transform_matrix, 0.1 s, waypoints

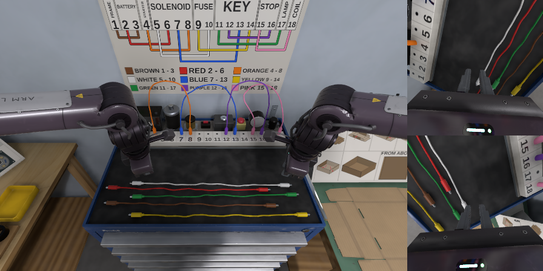R 492 -254 69, 22 -4 -98, 92 -32 22, 18. L 497 176 70, 22 4 -97, -93 -31 -22, 18. Base. Head 0 46. Camera 137 0 584, 70 0 -72, 0 -100 0
right matrix: 0.318 0.923 0.215 0.492 0.948 -0.316 -0.044 -0.254 0.028 0.218 -0.976 0.069; gripper: 0.018
left matrix: 0.309 -0.925 0.221 0.497 -0.951 -0.307 0.043 0.176 0.028 -0.223 -0.974 0.070; gripper: 0.018
base: 0.000 0.000 0.000
head: 0.002 0.797

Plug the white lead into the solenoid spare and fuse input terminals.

right matrix: 0.269 0.948 0.169 0.486 0.962 -0.256 -0.096 -0.256 -0.048 0.188 -0.981 0.069
left matrix: 0.262 -0.949 0.174 0.495 -0.964 -0.248 0.100 0.184 -0.052 -0.194 -0.980 0.069
